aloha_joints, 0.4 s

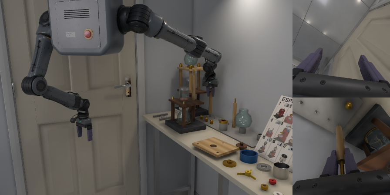R joints 56 41 -54 41 -55 -20 71, 663 -474 965, 38 0 -93, -1 100 0, 21. L joints -33 3 -8 100 5 -67 -17, 200 215 746, 0 0 -100, 34 94 0, 94. Torso joints 584. Base. Camera -1134 -755 1357, 90 37 -22, 38 -93 -2
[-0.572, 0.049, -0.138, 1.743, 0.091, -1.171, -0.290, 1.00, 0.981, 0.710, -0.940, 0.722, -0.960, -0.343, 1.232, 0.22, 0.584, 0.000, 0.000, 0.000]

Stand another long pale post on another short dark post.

[-0.572, 0.049, -0.138, 1.743, 0.092, -1.171, -0.290, 1.00, 0.965, 0.889, -0.859, 1.107, -1.184, -0.362, 1.334, 0.00, 0.584, 0.000, 0.000, 0.000]
